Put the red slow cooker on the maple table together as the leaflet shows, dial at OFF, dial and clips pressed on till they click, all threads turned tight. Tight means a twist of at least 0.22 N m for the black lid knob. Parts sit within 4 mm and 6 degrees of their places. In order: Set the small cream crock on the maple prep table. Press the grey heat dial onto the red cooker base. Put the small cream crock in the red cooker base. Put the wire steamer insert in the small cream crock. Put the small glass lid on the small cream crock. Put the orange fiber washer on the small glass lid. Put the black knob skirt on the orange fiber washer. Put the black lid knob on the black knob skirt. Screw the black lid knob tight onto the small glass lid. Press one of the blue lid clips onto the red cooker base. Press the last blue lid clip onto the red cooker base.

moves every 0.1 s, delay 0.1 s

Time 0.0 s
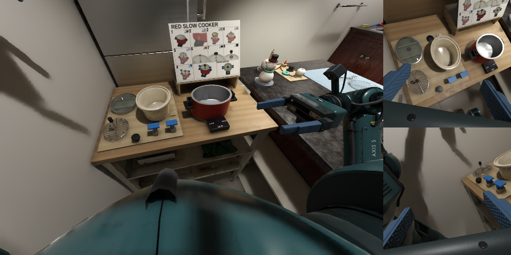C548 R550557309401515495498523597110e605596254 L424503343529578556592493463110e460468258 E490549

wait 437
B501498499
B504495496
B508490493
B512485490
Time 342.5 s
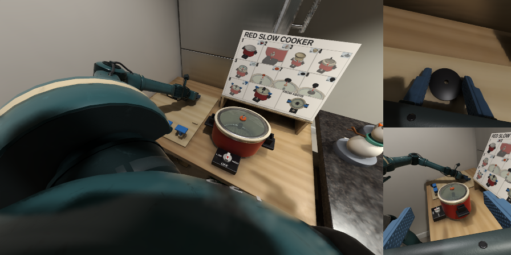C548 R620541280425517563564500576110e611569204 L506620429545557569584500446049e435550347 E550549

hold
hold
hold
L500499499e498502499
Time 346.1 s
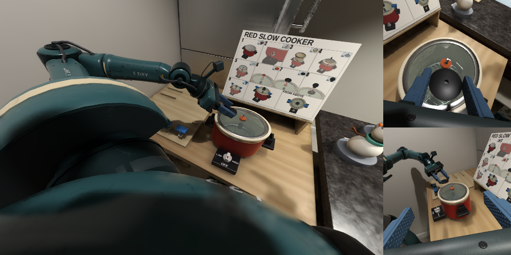C548 R620540280425517563564500576110e611569204 L537576340582557496495500400049e418535337 E550549

hold
hold
hold
hold
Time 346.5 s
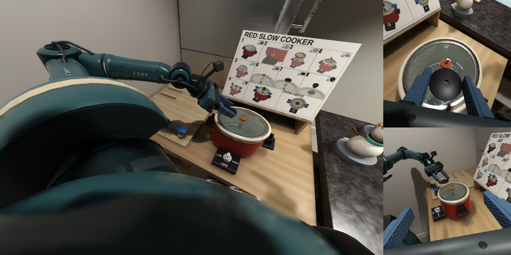C548 R620540280425517563564500576110e611569204 L537576340582557496495500400049e418535337 E550549

hold
hold
hold
hold
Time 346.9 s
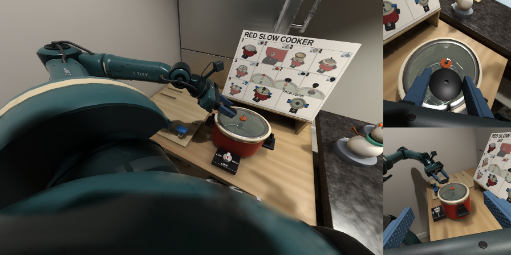C548 R620540280425517563564500576110e611569204 L537576340582557496495500400049e418535337 E550549

hold
hold
hold
L510501500
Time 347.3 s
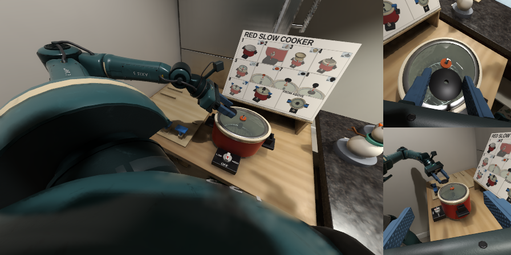C548 R620540280425517563564500576110e611569204 L537576340582557496495500400049e418535337 E550549

L519502500
L524503500
L523502500
L522502499
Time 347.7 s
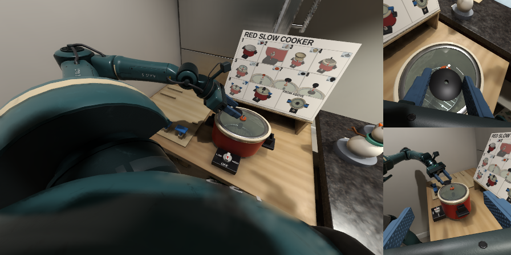C548 R620541280425518563564500576110e611569204 L545577340582557495494500400049e426540343 E550549

L519502500
L512501500
hold
hold
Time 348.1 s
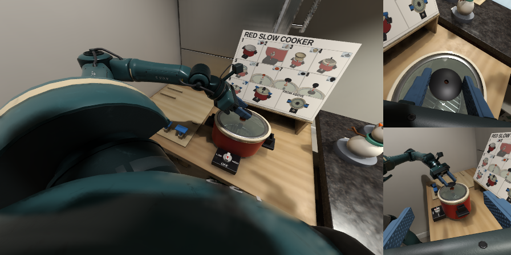C548 R620541280425518563564500576110e611569204 L552578340582557496495500400049e432542346 E550549

hold
hold
hold
hold
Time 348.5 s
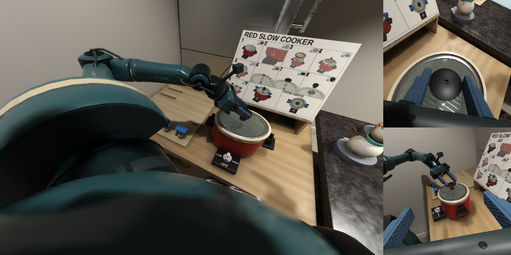C548 R620541280425517563564500576110e611569204 L552578340582557496495500400049e432542346 E550549

hold
hold
hold
hold
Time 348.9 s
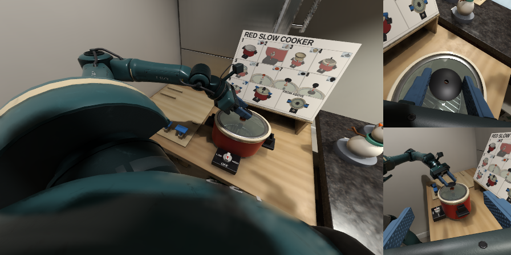C548 R620541280425517563564500576110e611569204 L552578340582557496495500400049e432542346 E550549

hold
hold
hold
hold
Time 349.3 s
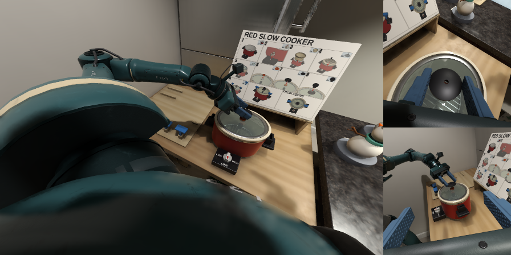C548 R620540280425517563564500576110e611569204 L552578340582557496495500400049e432542346 E550549

hold
hold
hold
hold
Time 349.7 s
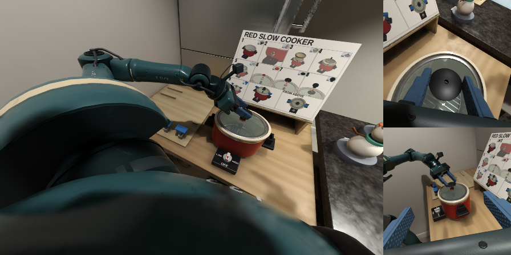C548 R620540280425517563564500576110e611569204 L552578340582557496495500400049e432542346 E550549

hold
hold
hold
hold
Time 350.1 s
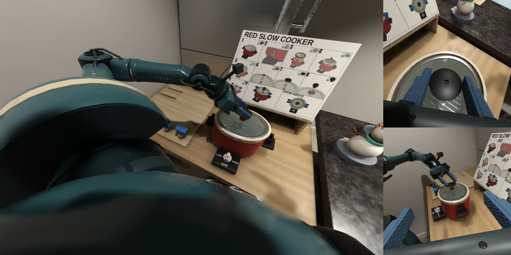C548 R620540280425517563564500576110e611569204 L552578340582557496495500400049e432542346 E550549

hold
L500501500
L500502499
L500504499
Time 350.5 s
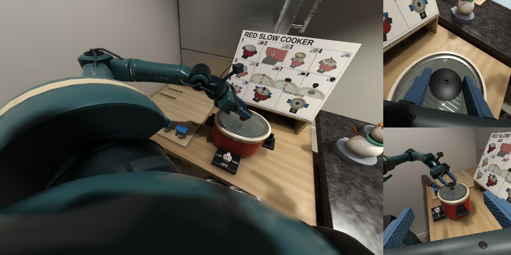C548 R620540280425517563564500576110e611569204 L552578340582557496495500400049e432542346 E550549

L500506500
L500507500
L500506500
L500503500
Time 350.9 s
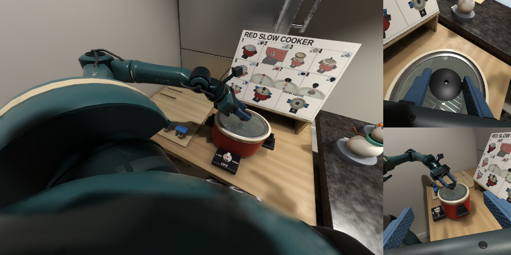C548 R620541280425517563564500576110e611569204 L552580339582557496495500400049e432543346 E550549

hold
hold
hold
L500500500
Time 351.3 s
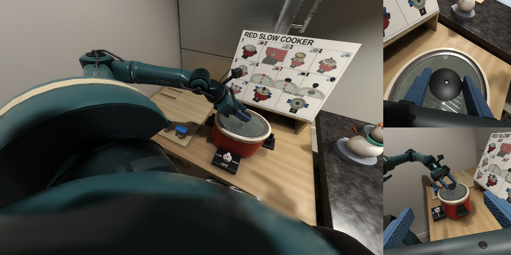C548 R620540280425517563564500576110e611569204 L552581339582557496495500400049e432543346 E550549

hold
hold
hold
hold
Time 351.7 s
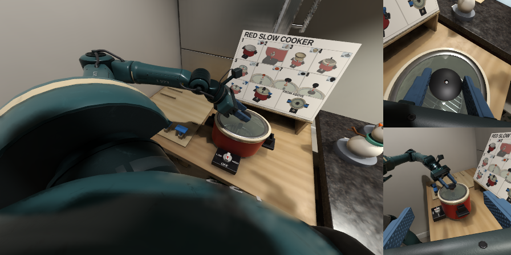C548 R620540280425517563564500576110e611569204 L552581339582557496495500400049e432543346 E550549

hold
hold
hold
hold
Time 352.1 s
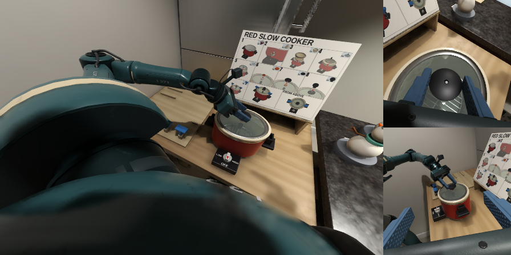C548 R620540280425517563564500576110e611569204 L552581339582557496495500400049e432543346 E550549

hold
hold
hold
hold
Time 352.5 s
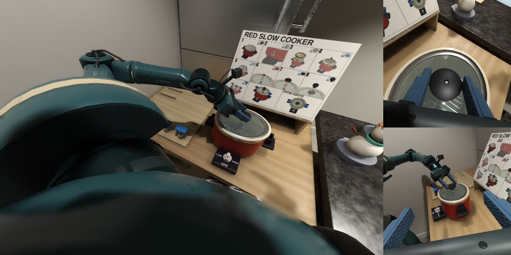C548 R620540280425517563564500576110e611569204 L552581339582557496495500400049e432543346 E550549

hold
hold
hold
hold
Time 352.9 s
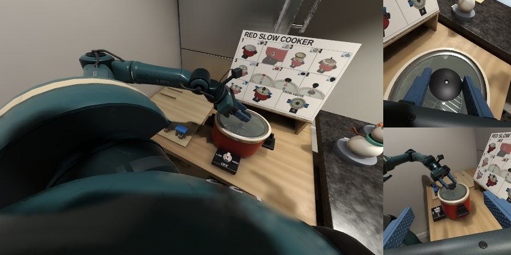C548 R620540280425517563564500576110e611569204 L552581339582557496495500400049e432543346 E550549

hold
hold
hold
hold
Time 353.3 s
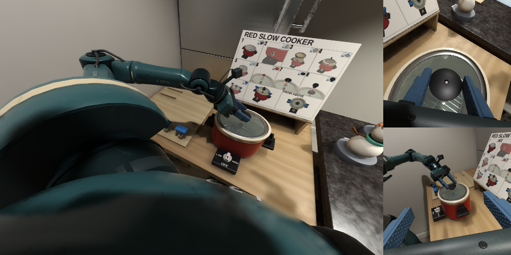C548 R620540280425517563564500576110e611569204 L552581339582557496495500400049e432543346 E550549

hold
hold
hold
hold
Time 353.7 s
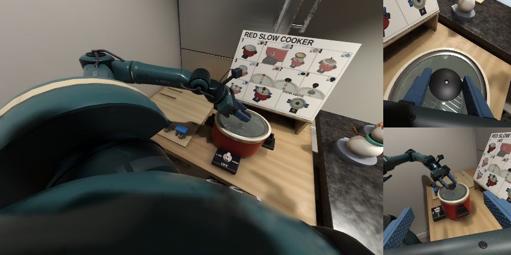C548 R620540280425517563564500576110e611569204 L552581339582557496495500400049e432543346 E550549

hold
hold
hold
hold
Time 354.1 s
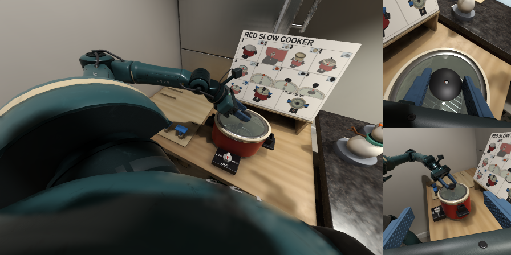C548 R620540280425517563564500576110e611569204 L552581339582557496495500400049e432543346 E550549

hold
hold
hold
hold
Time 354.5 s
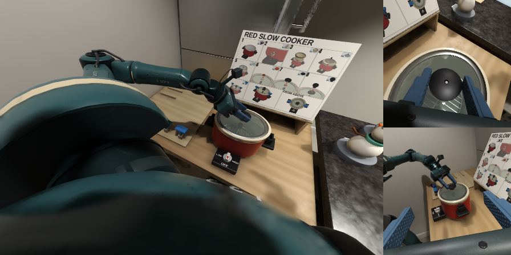C548 R620540280425517563564500576110e611569204 L552581339582557496495500400049e432543346 E550549

hold
hold
hold
hold
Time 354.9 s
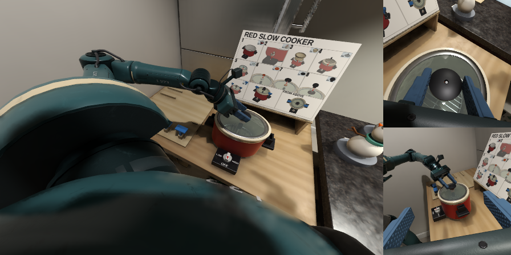C548 R620540280425517563564500576110e611569204 L552581339582557496495500400049e432543346 E550549

hold
hold
hold
hold
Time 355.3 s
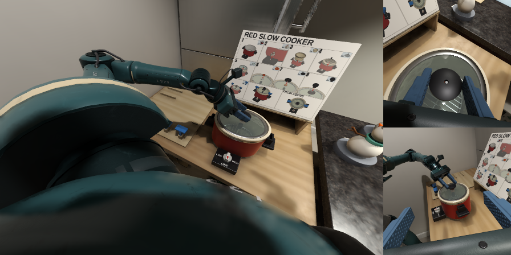C548 R620540280425517563564500576110e611569204 L552581339582557496495500400049e432543346 E550549

hold
hold
hold
hold
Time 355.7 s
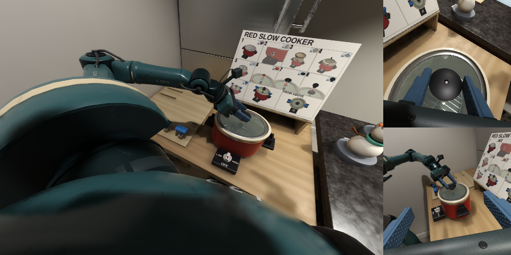C548 R620540280425517563564500576110e611569204 L552581339582557496495500400049e432543346 E550549

hold
hold
hold
hold
